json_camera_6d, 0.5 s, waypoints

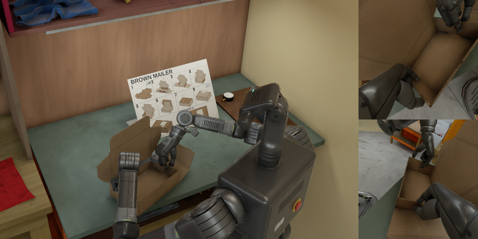R -46 204 1746, 6 92 38, -84 25 -48, 0, tips 15 40 124, 17 51 125, 6 45 63, -10 43 56, -22 42 50. L -187 291 1594, 10 92 37, 47 28 -84, 29, tips 8 -14 124, 15 -74 125, 6 -42 68, -10 -41 64, -21 -40 58. Base. Camera 2097, 3 -80 -59
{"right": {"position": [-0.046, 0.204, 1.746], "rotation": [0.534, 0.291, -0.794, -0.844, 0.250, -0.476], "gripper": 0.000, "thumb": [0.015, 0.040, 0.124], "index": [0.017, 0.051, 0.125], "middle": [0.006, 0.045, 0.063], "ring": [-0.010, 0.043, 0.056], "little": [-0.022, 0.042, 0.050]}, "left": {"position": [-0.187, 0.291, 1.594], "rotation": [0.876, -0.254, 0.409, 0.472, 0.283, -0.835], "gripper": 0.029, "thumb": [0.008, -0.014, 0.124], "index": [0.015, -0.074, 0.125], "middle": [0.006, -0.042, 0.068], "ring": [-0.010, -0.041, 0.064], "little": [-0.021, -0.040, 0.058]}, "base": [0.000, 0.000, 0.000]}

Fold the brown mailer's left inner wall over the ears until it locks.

{"right": {"position": [-0.044, 0.211, 1.750], "rotation": [0.525, 0.286, -0.802, -0.848, 0.256, -0.464], "gripper": 0.000, "thumb": [0.024, 0.063, 0.113], "index": [0.021, 0.031, 0.116], "middle": [0.006, 0.045, 0.063], "ring": [-0.010, 0.043, 0.056], "little": [-0.021, 0.041, 0.051]}, "left": {"position": [-0.191, 0.298, 1.594], "rotation": [0.920, -0.236, 0.312, 0.383, 0.379, -0.842], "gripper": 0.024, "thumb": [0.021, -0.021, 0.124], "index": [0.015, -0.076, 0.125], "middle": [0.006, -0.045, 0.078], "ring": [-0.010, -0.040, 0.066], "little": [-0.021, -0.039, 0.060]}, "base": [0.000, 0.000, 0.000]}
